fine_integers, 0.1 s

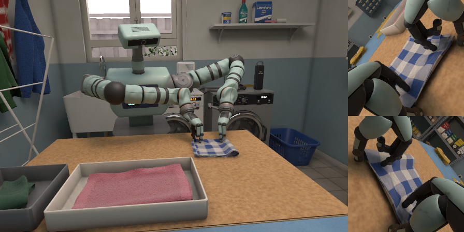R 438 222 835, 9 2 -100, 96 26 9, 21, tips 12 16 105, 13 62 105, 5 37 62. L 454 323 835, 8 -4 -100, -90 43 -9, 20, tips 12 -17 104, 13 -62 105, 6 -37 62. Base. Camera 1258 -21 1161, -95 17 -25, 18 98 -2
43765,22160,83470,18804,24451,1114,2087,1237,1570,10474,1259,6151,10531,549,3681,6235,45350,32333,83474,-16497,26143,-1240,1964,1247,-1717,10438,1275,-6199,10516,553,-3684,6206,0,0,0

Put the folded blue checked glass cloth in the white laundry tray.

44092,22256,83399,18770,24450,1143,245,1237,2170,10474,1259,5651,10531,546,3682,6246,45585,32265,83409,-16572,26019,-1174,1349,1247,-2217,10438,1273,-5878,10513,546,-3691,6194,-2,-18,-1
